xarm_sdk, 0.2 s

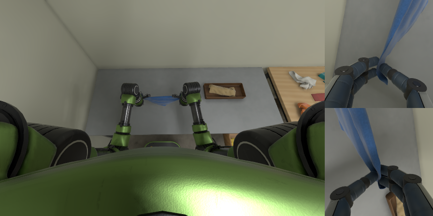R 479 -142 1009, 53 1 -85, 83 -20 52, 0, tips 0 -10 145, 12 6 147, -12 7 147. L 475 156 1009, 53 0 -85, -82 -27 -51, 0, tips 0 10 146, 12 -8 147, -12 -8 148. Base. Head 0 69. Camera 89 0 1802, 36 0 -93, 0 -100 0
right.set_servo_cartesian([479.1, -142.4, 1009.4, 148.6, -6.4, 80.6])
right.set_gripper_position(0)
right.move_thumb(0.0, -10.0, 145.3)
right.move_index(11.5, 5.9, 147.4)
right.move_middle(-11.5, 6.6, 147.3)
left.set_servo_cartesian([475.0, 155.8, 1009.4, -149.0, -8.1, -76.5])
left.set_gripper_position(3)
left.move_thumb(0.0, 9.6, 145.8)
left.move_index(11.5, -7.7, 147.5)
left.move_middle(-11.5, -8.0, 147.5)
base.move(0.0, 0.0, 0.0)
head.move(0.0, 68.8)

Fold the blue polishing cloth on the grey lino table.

right.set_servo_cartesian([481.9, -142.0, 1027.4, 145.3, -6.9, 81.0])
right.move_thumb(0.0, -0.9, 141.7)
right.move_index(11.5, -2.2, 143.5)
right.move_middle(-11.5, -1.5, 143.3)
left.set_servo_cartesian([478.5, 154.7, 1027.8, -145.6, -8.9, -77.0])
left.set_gripper_position(1)
left.move_thumb(0.0, -1.2, 141.4)
left.move_index(11.5, 1.0, 143.8)
left.move_middle(-11.5, 0.9, 143.7)
base.move(0.1, 0.0, 0.0)
head.move(0.1, 68.7)
